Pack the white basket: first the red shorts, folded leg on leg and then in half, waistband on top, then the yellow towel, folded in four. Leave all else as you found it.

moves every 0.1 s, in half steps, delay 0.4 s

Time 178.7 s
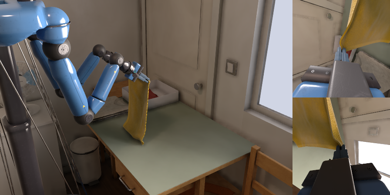C524 R503643622566563540555423532004e423662558 L475643670567563540446578468003e378661639

R536542522497500505500 L536544522497500505500
R536546522497500505500 L536544522497500505500
R536544522498500504500 L536544522496500505500
R536544522497500505500 L538544523496500505500
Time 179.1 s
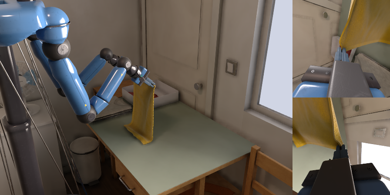C524 R511652626564567538557426534004e426661560 L482652675564567538443575466003e381660641

R538544523497500505500 L540544524497500505500
R543546526496500505500 L541546525497500505500
R547546527495500506500 L545546526496500507500
R547544527496500507500 L546544529496500507500
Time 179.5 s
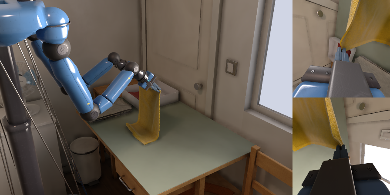C524 R519662631561570537560428535004e430659563 L491662680561570536440571464003e385658643

R545544526496500507500 L546544529496500505500
R540546524497500505500 L541546525496500505500
R534546521497500505500 L532548520496500507500
R522550513495500506500 L522548513496500507500
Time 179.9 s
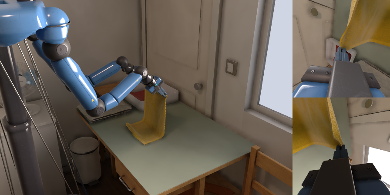C524 R529672637558574535563433538004e437656567 L501672686558574535436567462003e392655646

R514552509495500506500 L514550509496500507500
R505556504496500507500 L505556503496500507500
R498558499496500507500 L498558499495500506500
R490552493 L490552493
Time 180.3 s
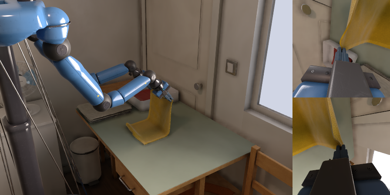C524 R538683642554577533566436539004e444651573 L509683691554577533433563460003e400649649

R479544488498500504500 L479544488499500502500
R466540479 L466540479499500502500
R457536474 L457534474
R455532474 L455534474499500502500
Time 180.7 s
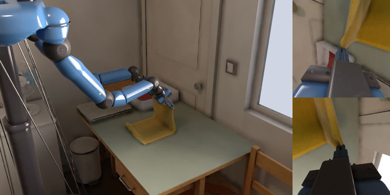C524 R539696643551581530570441541004e447649575 L510696691550581530431559458003e404647651

R459530475499500502500 L459532475
R462530477 L464530478499500502500
R467530482 L468528480
R469528481497500501500 L469528481
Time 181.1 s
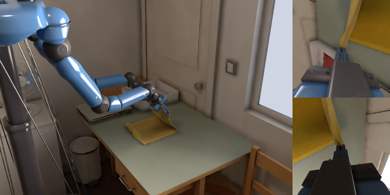C524 R531705638550582530570442541004e442653571 L503704687550582530430558458003e398651648

R469526481 L469528481499500502500
R471524482499500502500 L469524482
R473522482 L472520484
R474520485 L474520485
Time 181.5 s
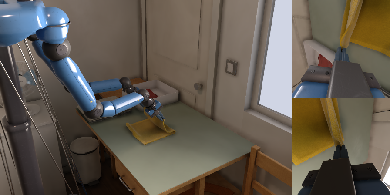C524 R523711634549582530571443542004e434657565 L495711682549582529429557458003e390656645

R476518486 L476518486499500502500
R478516487499500502500 L478518487
R479516488 L479516488
R487508494 L488508492
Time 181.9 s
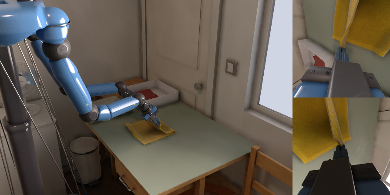C524 R517717630548583529571444542004e429660561 L488716678548583529429556458003e383659643

R495502497
hold
hold
hold
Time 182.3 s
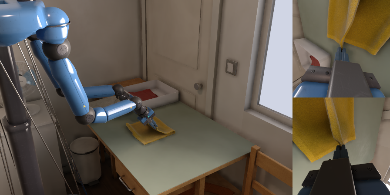C524 R512720627548583529571444542004e425661558 L484720676548583529429556457003e379660641

hold
R496502494500502500500 L495502493500502500500
R492506485 L489506486
R487508480503502499500 L485510480503502499500
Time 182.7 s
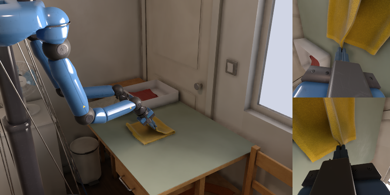C524 R512720627548583529571444542004e424662558 L484720676548583529429556457003e378660641

R485510480503502499500 L485510477
R483514476503502499500 L481512475503502499500
R481514475503502499500 L481514475
R479516474501502498500 L478516476501502498500
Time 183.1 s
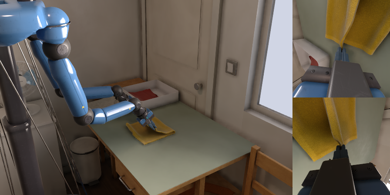C524 R511721625548583529572444541004e423662557 L482721674548583529428556458003e377661641

R478518476501502498500 L476518475503502499500
R479518479503502499500 L476518475504502497500
R477518478503502499500 L476518477
R477520478 L475520479501500498500
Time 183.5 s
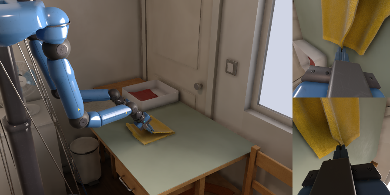C524 R507724620549582530572442539004e419663552 L478724668549582529428558460003e372662639

R478520481501500498500 L477520480501500498500
R481518484502500496500 L477518482501500498500
R482516487 L480516486501500498500
R483516489501500498500 L483514489501500498500
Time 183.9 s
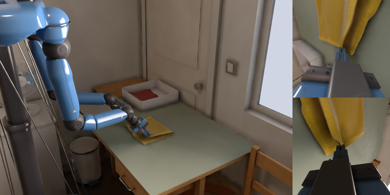C524 R502728615551581530571441538004e413664547 L473728663551580530429559462003e366663637

R488512492 L485512490
R492506494 L492506494
R496502498
hold
